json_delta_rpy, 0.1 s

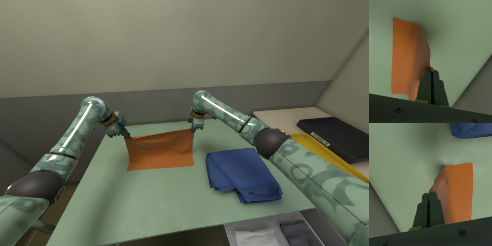R 633 -130 982, 21 10 -97, -98 1 -21, 2. L 637 216 986, 21 -27 -94, 98 0 21, 2. Base. Head -8 38. Camera 139 -12 1427, 78 -11 -62, -14 -99 0

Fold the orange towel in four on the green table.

{"right": {"position": {"x": 1.1, "y": 0.6, "z": -10.5}, "rotation": {"roll": 0.0, "pitch": -1.4, "yaw": 0.0}, "grip": 0.03}, "left": {"position": {"x": -0.1, "y": -0.4, "z": -10.4}, "rotation": {"roll": 0.1, "pitch": -1.5, "yaw": -0.2}, "grip": 0.03}}
